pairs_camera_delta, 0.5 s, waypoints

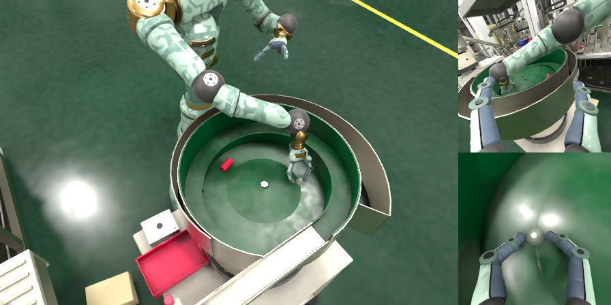R 203 78 878, 12 94 32, -95 21 -24, 22, tips 0 -16 96, 0 17 96. L 123 -281 911, -38 78 -49, -86 -9 51, 83, tips 0 50 96, 0 -49 97. Camera 1119, -1 -60 -80

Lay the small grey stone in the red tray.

R: position x=+0 y=+0 z=+0 grip=-22 thumb thumb_x=+0 thumb_y=+10 thumb_z=-2 index index_x=+0 index_y=-11 index_z=-3 | L: position x=+0 y=+0 z=+0 rotation rx=+0.0 ry=+0.1 rz=+0.0
